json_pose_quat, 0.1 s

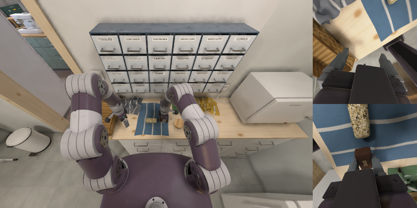R 470 -63 47, 0 0 -100, 100 -1 0, 40. L 403 246 143, -1 1 -100, -73 -68 0, 94. Base. Head 0 52. Camera 19 1 831, 62 0 -78, 0 -100 0
{"right": {"position": [0.470, -0.063, 0.047], "rotation": [0.002, -0.709, -0.705, 0.001], "gripper": 0.040}, "left": {"position": [0.403, 0.246, 0.143], "rotation": [0.000, -0.917, 0.398, 0.006], "gripper": 0.094}, "base": [0.000, 0.000, 0.000], "head": [-0.001, 0.899]}

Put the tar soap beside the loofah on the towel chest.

{"right": {"position": [0.470, -0.068, 0.047], "rotation": [0.001, -0.709, -0.705, 0.001], "gripper": 0.037}, "left": {"position": [0.414, 0.217, 0.133], "rotation": [-0.002, -0.891, 0.453, 0.001], "gripper": 0.088}, "head": [0.002, 0.899]}
